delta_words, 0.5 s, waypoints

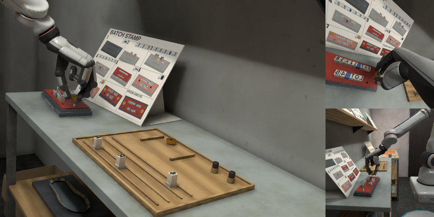R -250 317 1174, 1 100 4, 97 -2 26, 18, tips 21 45 177, 34 85 178, 9 84 178, -14 61 80, -31 59 73. Base. Camera 388, 3 27 96, 99 -12 0

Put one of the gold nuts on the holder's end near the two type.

R left 1 down 13 away 1 tipaway 0 close 15t501511497i499494498m500496499r500500499l501500500 B500500500
